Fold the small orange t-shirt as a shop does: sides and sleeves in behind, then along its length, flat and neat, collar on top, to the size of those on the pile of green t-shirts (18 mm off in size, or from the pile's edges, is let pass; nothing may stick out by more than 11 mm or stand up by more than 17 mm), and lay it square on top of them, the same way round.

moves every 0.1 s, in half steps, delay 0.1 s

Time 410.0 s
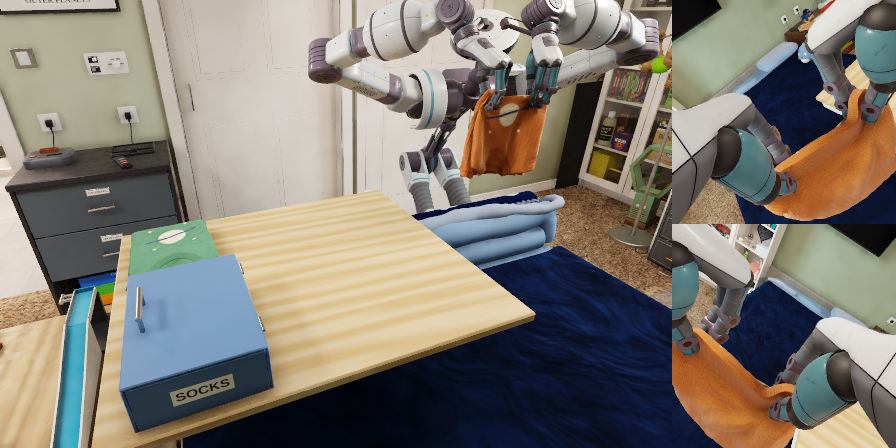C527 R595558527510600499544495410003t523540655i531563655m507564656e484538611 L627558536493600495496505600002t521457654i531434655m506435655e733531612

hold
hold
hold
hold
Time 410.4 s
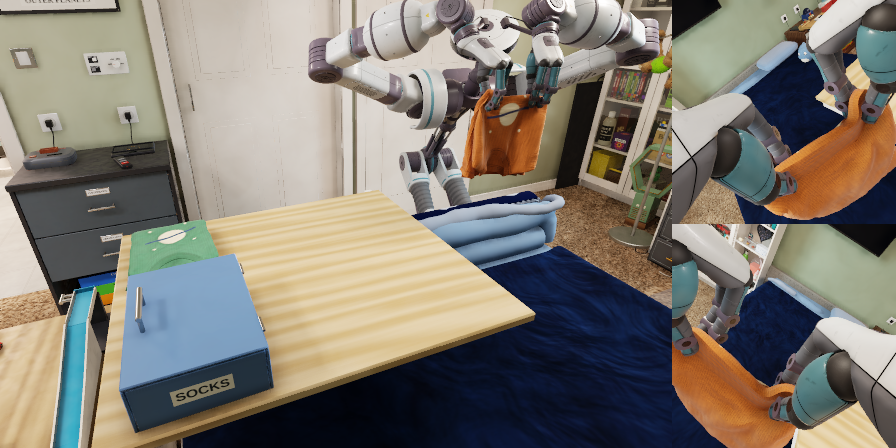C527 R595558527510599499544495410003t523540655i531563655m507564656e484538611 L627558536493600495496505600002t521457654i531434655m506435655e733531612

hold
hold
hold
hold
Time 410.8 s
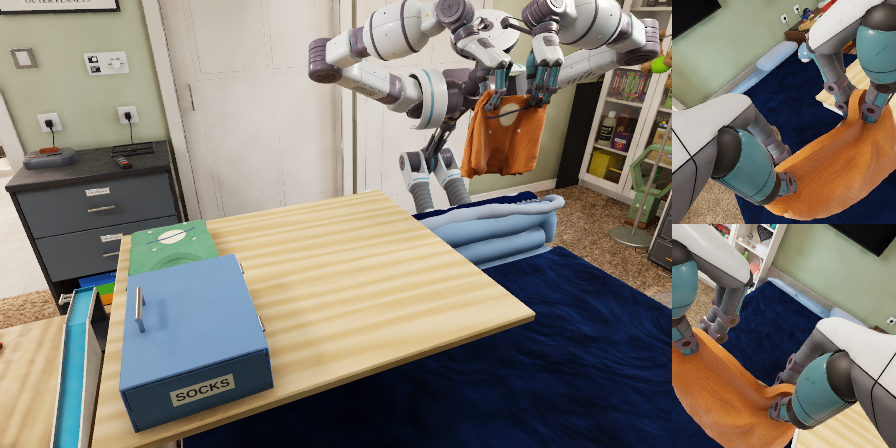C527 R595558527510599499544495410003t523540655i531563655m507564656e484538611 L627558536493600495496505600002t521457654i531434655m506435655e733531612

hold
hold
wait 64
B500498500
B500496500
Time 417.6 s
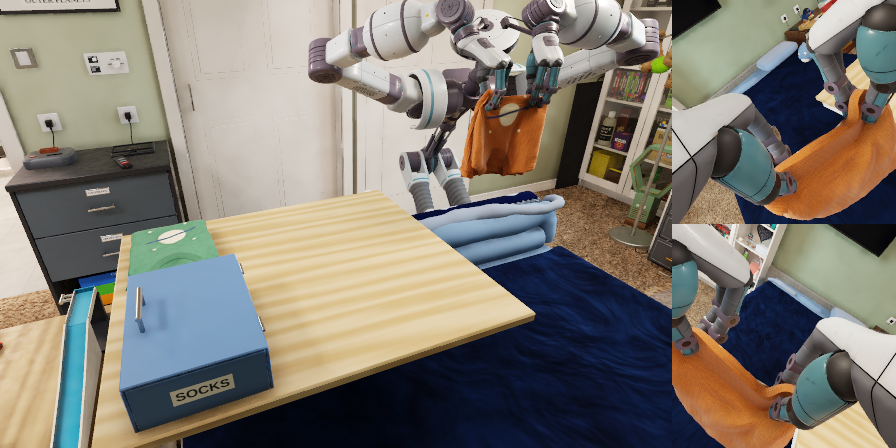C527 R595558527510599499544495410003t523540655i531563655m507564656e484538611 L627558536493600495496505600002t521457654i531434655m506435655e733531612

B499493500
B499490501
B499488501
B498485501
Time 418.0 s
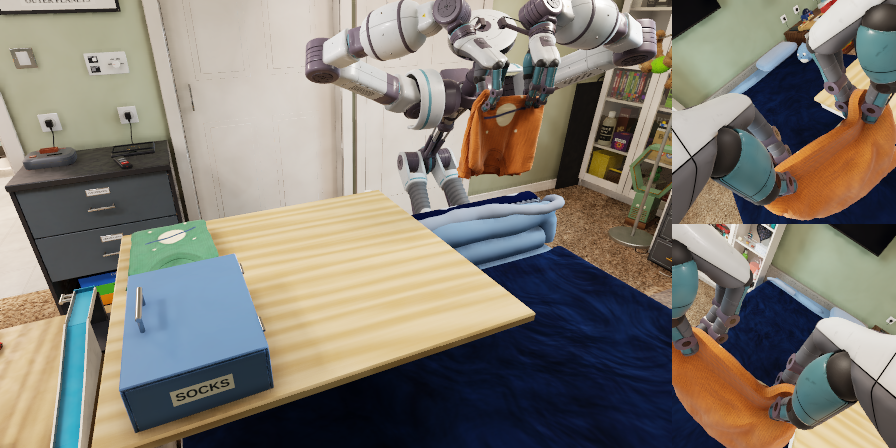C527 R592558526510600499544495410003t523540655i531563655m507564656e482538610 L625558535493600495496505600002t521457654i531434655m506435655e731531611

B498483501
B498480501
B498478501
B497476502
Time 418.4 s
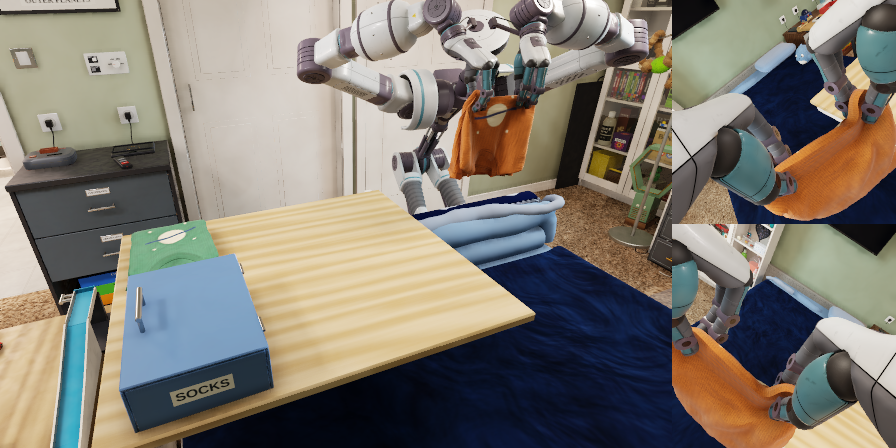C527 R585558525510600499544495410003t523540655i531563655m507564656e475538609 L618558534493600495496505600002t521457654i531434655m506435655e724531611

R498500500 B497474502
B497472502
B497470502
B497468502
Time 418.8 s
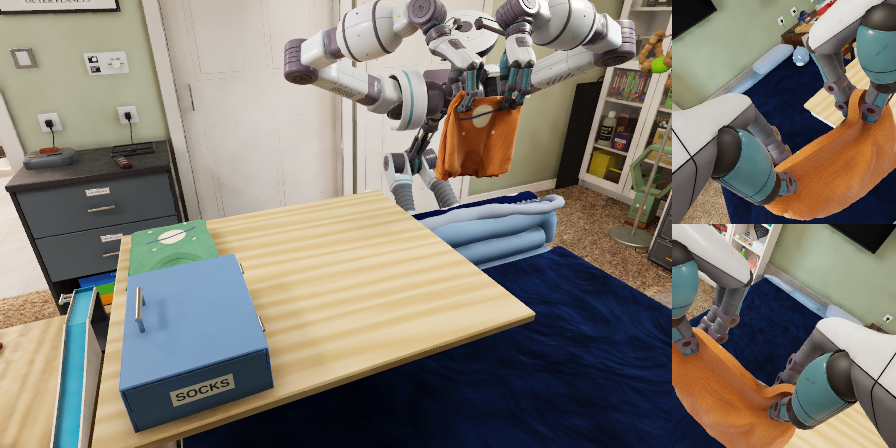C527 R575558524510600499545495411003t523540655i531563655m507564656e465538607 L607558533493600495495505600002t521457654i531434655m506435655e714531610

B497466502
B497464502
B496463502
B496462502
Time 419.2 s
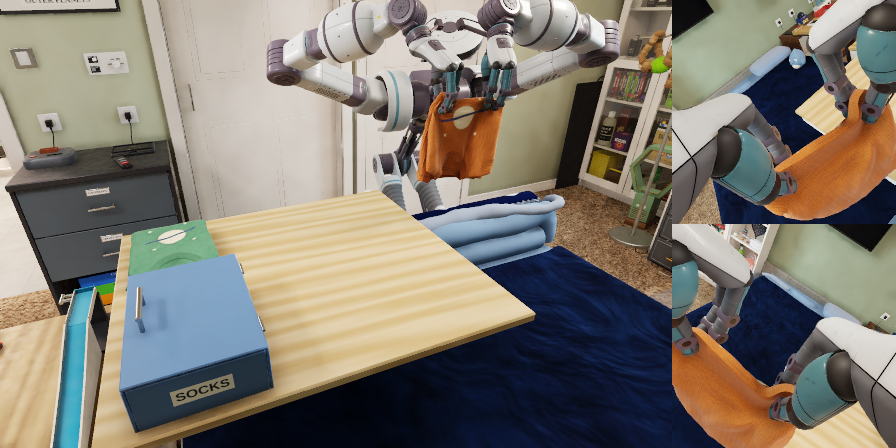C527 R561558521510600499545495411003t523540655i531563655m507564656e451538603 L594558530493600495494505600002t521457654i531434655m506435655e700531608

B496462503
B496461503
B496460503
B496459502
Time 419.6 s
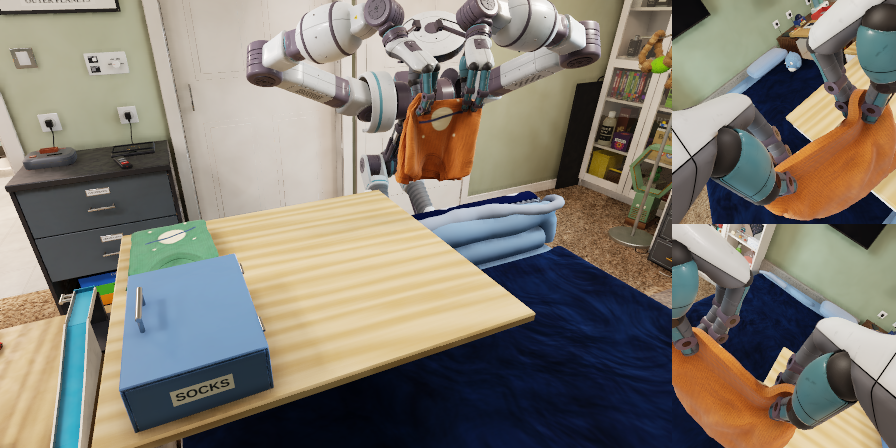C527 R547558518510600499546495411003t523540655i531563655m507564656e436538600 L579558528493600495494505600002t521457654i531434655m506435655e685531606

B496459502
B495459502
B495459503
B496459503
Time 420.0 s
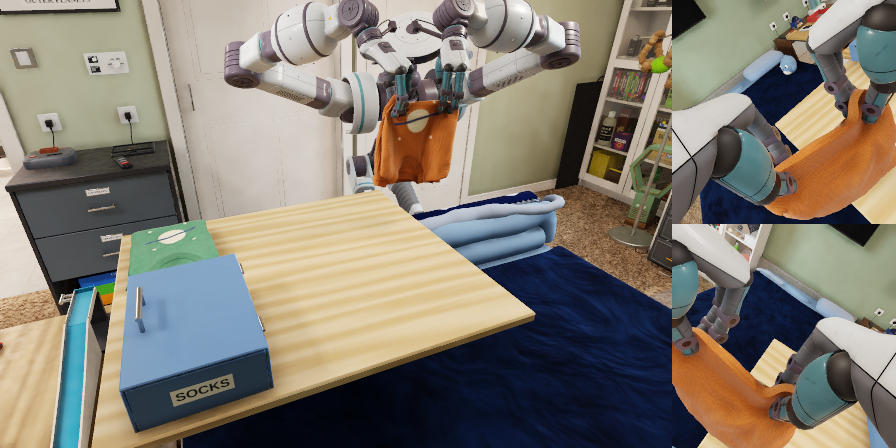C527 R530558515510599499546495412003t523540655i531563655m507564656e419538596 L563558525493600495493505600002t521457654i531434655m506435655e668531604

B496459503
B496459503
L500500500 B496460503
B496462502
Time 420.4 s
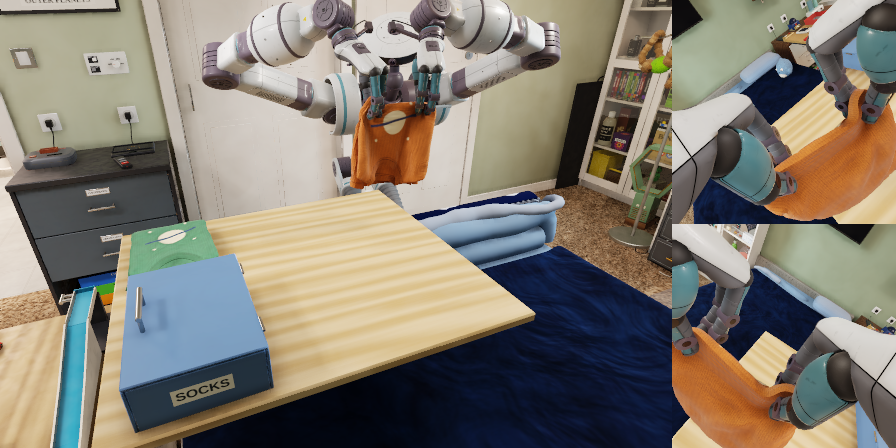C527 R515558512510599499547495412003t523540655i531563655m507564656e403538592 L547558522493600494492505600002t521457654i531434655m506435655e652531602

B496463502
B496464502
B497465502
B497466502
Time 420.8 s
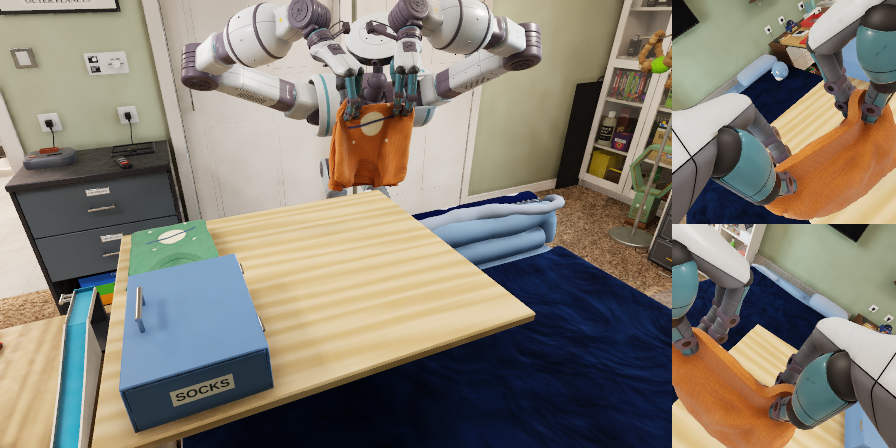C527 R501558509510599499548495412003t523540655i531563655m507564656e388538588 L533558520493600494491505600002t521457654i531434655m506435655e637531600

B497468502
B497470502
B497472502
B497474502
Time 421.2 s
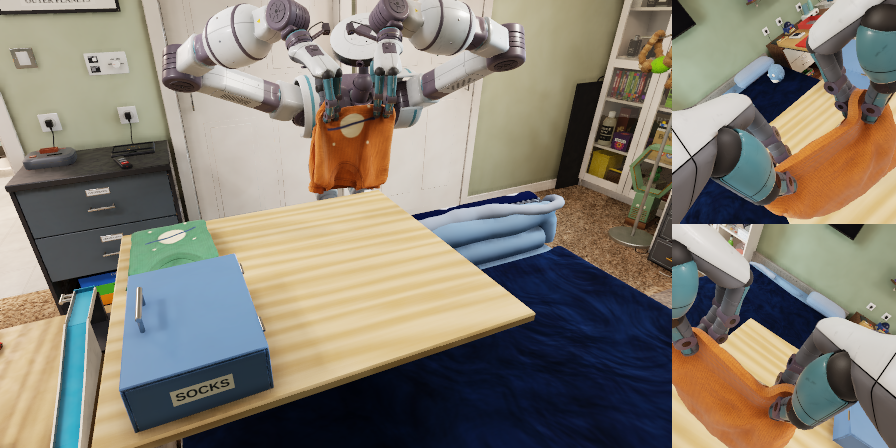C527 R488558506510599500548495413003t523540655i531563655m507564656e375538585 L521558517493600494491505599002t521457654i531434655m506435655e624531598

B497476502
B498478501
B498481501
B498483501
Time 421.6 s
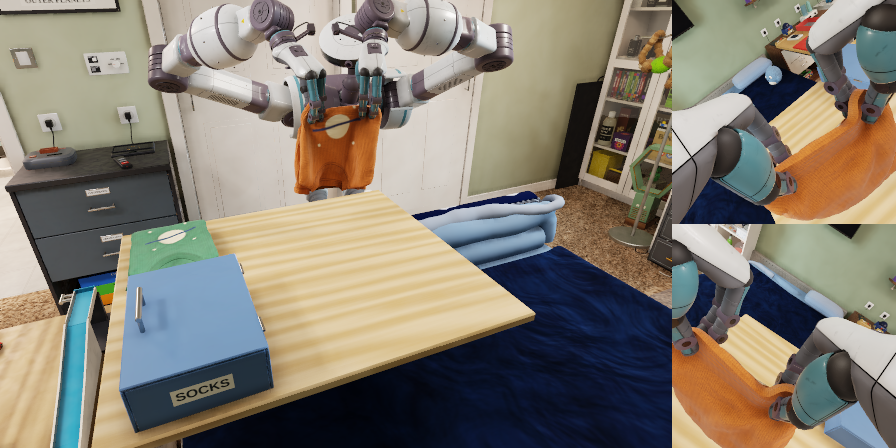C527 R479558504510599500549495413003t523540655i531563655m507564656e366538582 L512558515493600494490505599002t521457654i531434655m506435656e614531597

B498486501
B499488501
B499491500
B500493500
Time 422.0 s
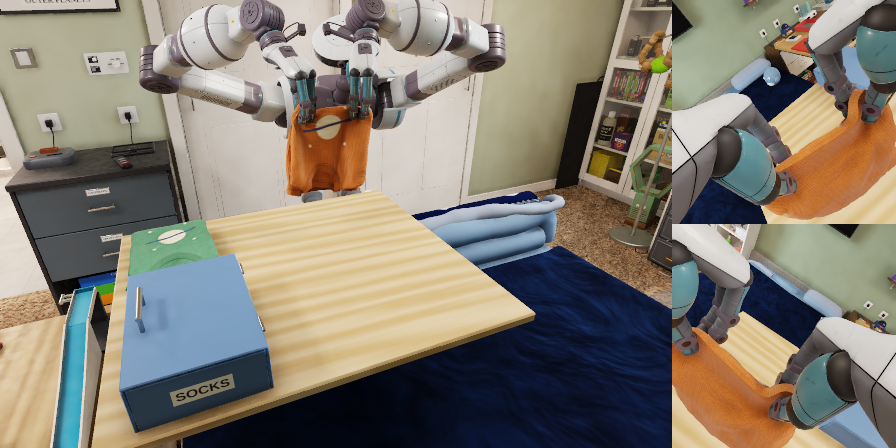C527 R474558503510599500549495413003t523540655i531563655m507564656e360538580 L506558514493600494490505599002t521457654i531434655m506435656e608531596

hold
hold
hold
hold
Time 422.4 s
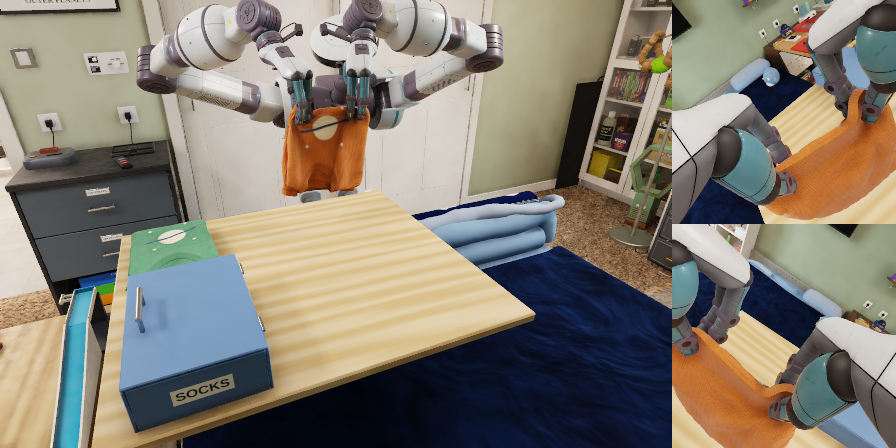C527 R473558503510599500549495413003t523540655i531563655m507564656e358538580 L505558513493600494490505599002t521457654i531434655m506435656e607531595

hold
hold
hold
hold
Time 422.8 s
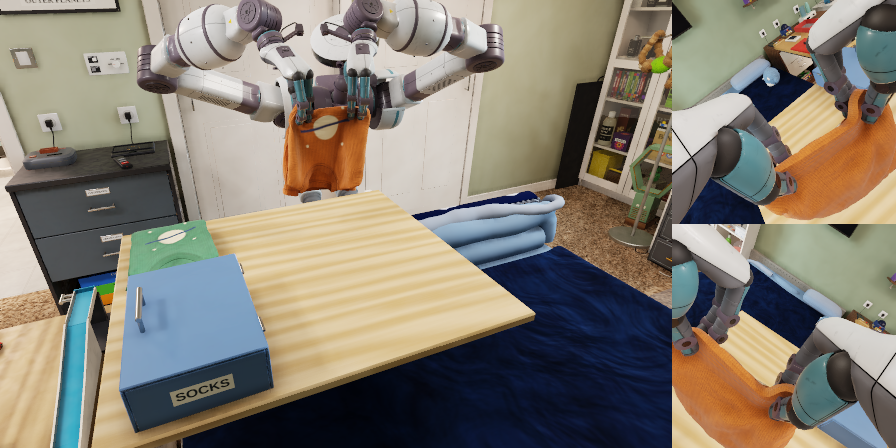C527 R473558503510599500549495413003t523540655i531563655m507564656e358538580 L505558514493600494490505599002t521457654i531434655m506435656e607531595

hold
hold
R500500500
hold
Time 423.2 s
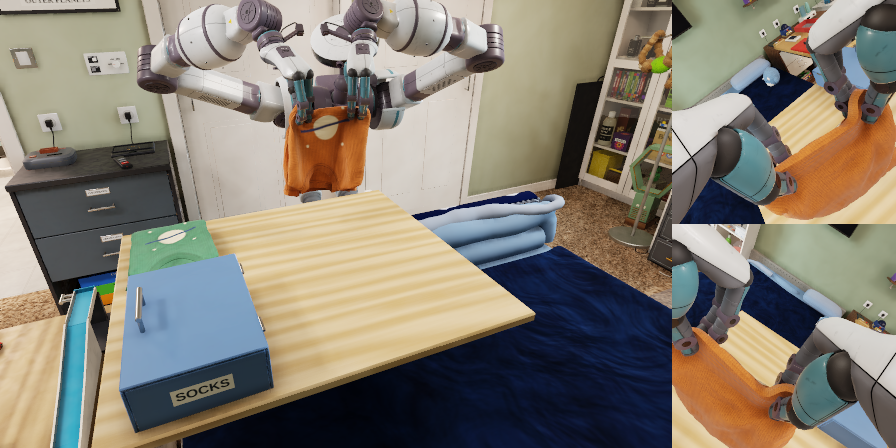C527 R473558503510599500549495413003t523540655i531563655m507564656e358538580 L505558514493600494490505599002t521457654i531434655m506435656e607531595

hold
hold
hold
hold
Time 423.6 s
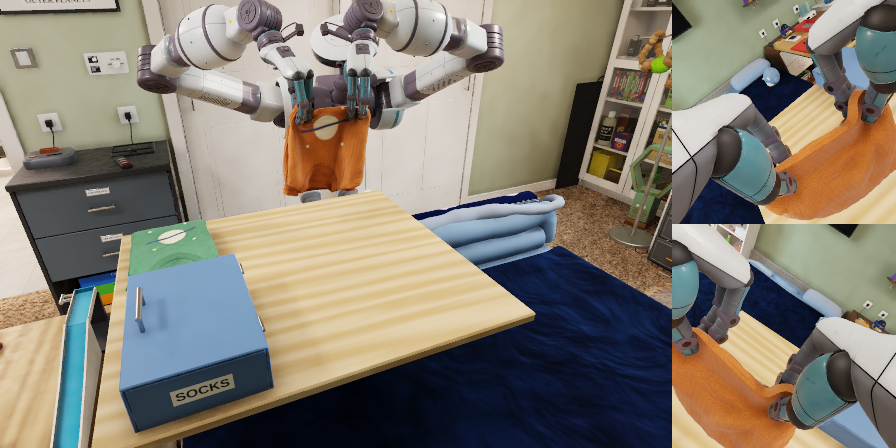C527 R473558503510599500549495413003t523540655i531563655m507564656e358538580 L505558514493600494490505599002t521457654i531434655m506435656e607531595

hold
hold
hold
hold
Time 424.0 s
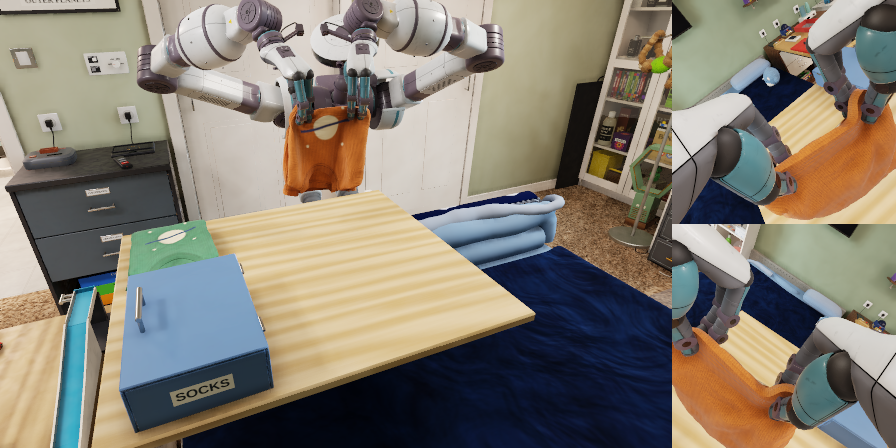C527 R473558503510599500549495413003t523540655i531563655m507564656e358538580 L505558514493600494490505599002t521457654i531434655m506435656e607531595

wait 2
B500496501
B500490503
B499482506
B499476507
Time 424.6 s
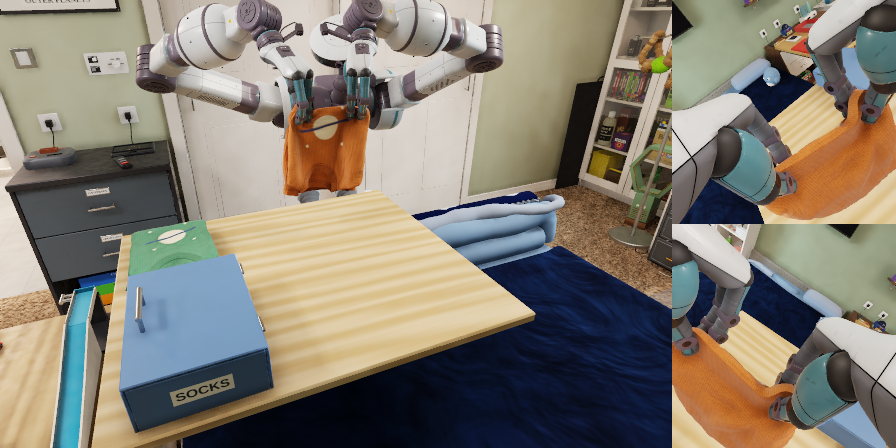C527 R473557502510600500549495413003t523540655i531563655m507564656e357538579 L505558513493600494490505599002t521457654i531434655m506435656e606531595

B499472508
B499468509
B499466511
B499464511
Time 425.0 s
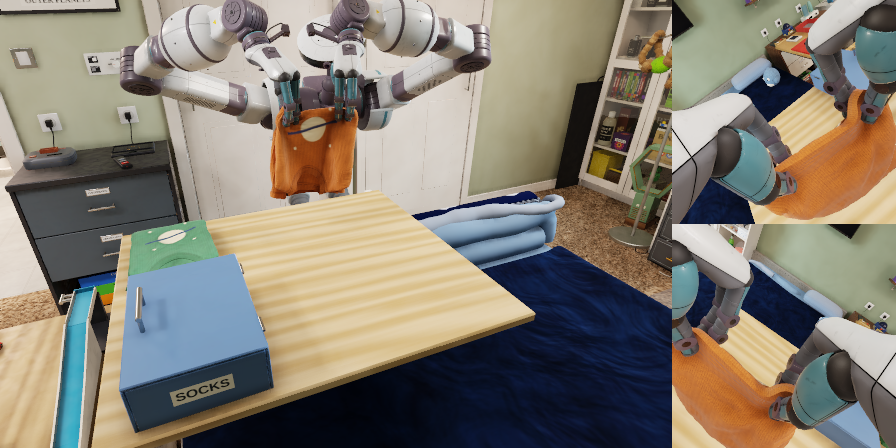C527 R465558498510600500552495415003t523540655i531563655m507564656e349538573 L497558510493600494487505599002t521457654i531434655m506435656e597531595

B499465511
B499466510
B499469509
B499473508
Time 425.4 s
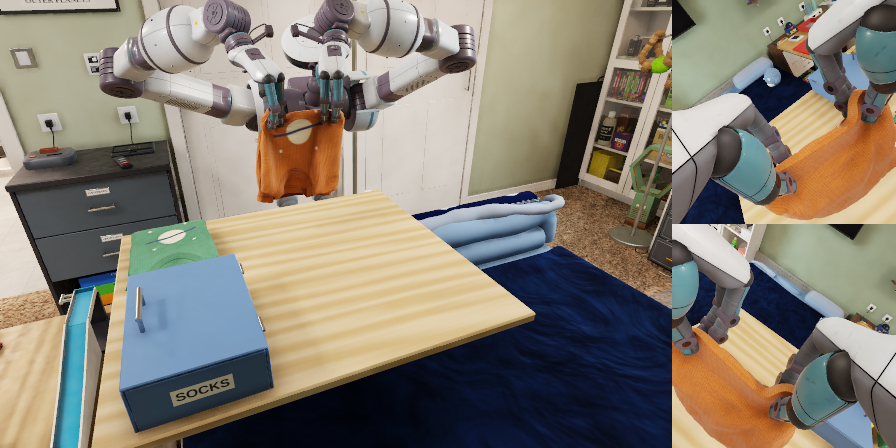C527 R457558494510599500554495416003t523540655i531563655m507564656e338538564 L488558506494600494484505599002t521457654i531434655m506435656e585531595

B499479507
B499485505
B500491503
L504498502500500500500
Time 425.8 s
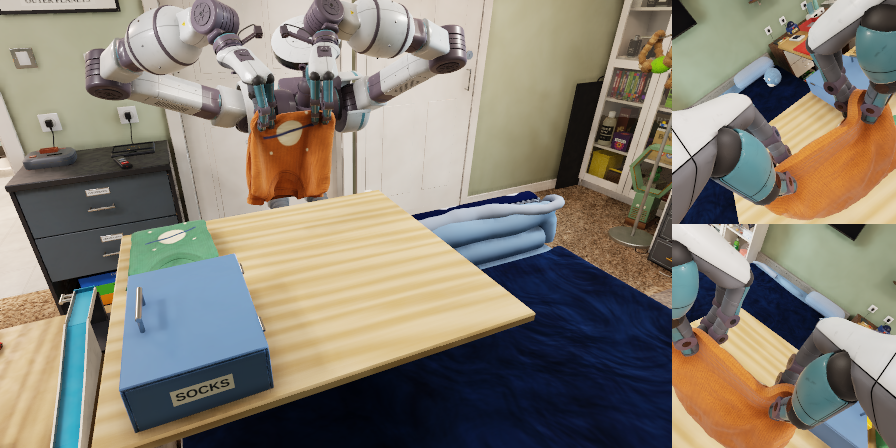C527 R452558491510599501556495417003t523540655i531563655m507564656e331538559 L483558504494600494482505598002t521457654i531434655m506435656e578531594

hold
hold
hold
hold
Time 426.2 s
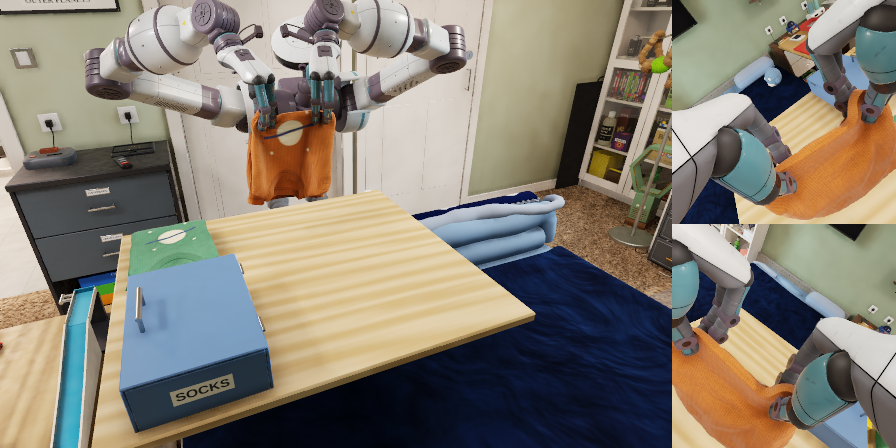C527 R453558491510600500556495417003t523540655i531563655m507564656e331538558 L484558504494600494482505598002t521457654i531434655m506435656e577531594

hold
hold
hold
hold
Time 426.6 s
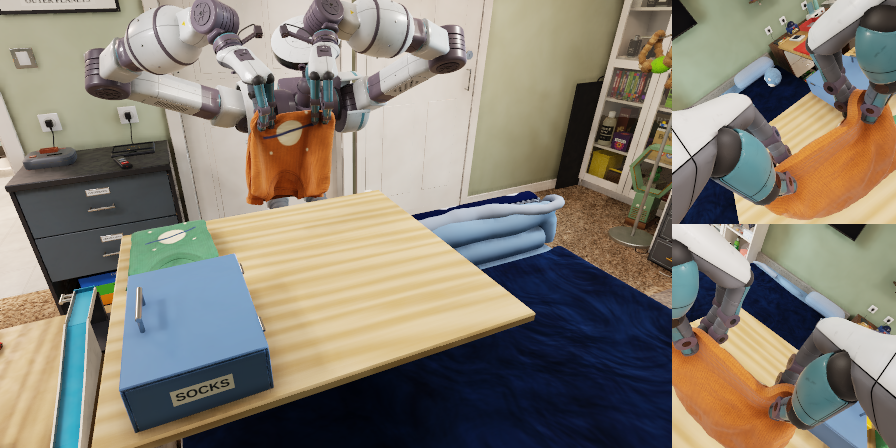C527 R452558491510599500556495417003t523540655i531563655m507564656e331538558 L483558504494600494482505598002t521457654i531434655m506435656e577531594

hold
hold
L500500500
hold
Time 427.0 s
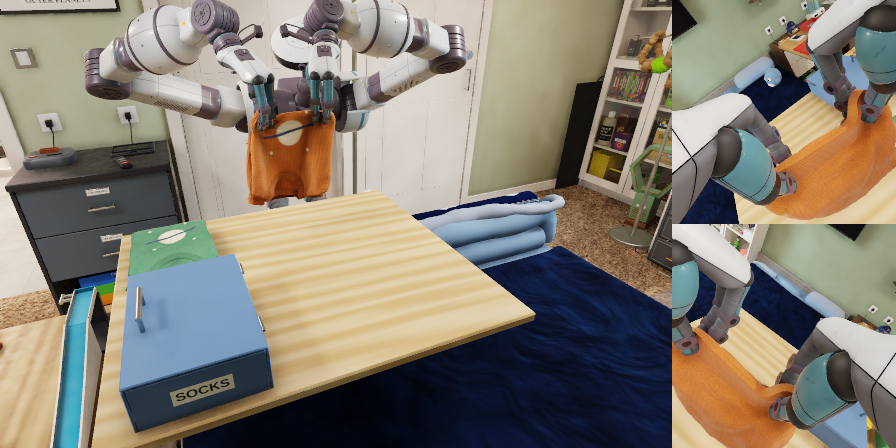C527 R452558491510599500556495417003t523540655i531563655m507564656e331538558 L483558504494600494482505598002t521457654i531434655m506435656e577531594

hold
hold
hold
hold
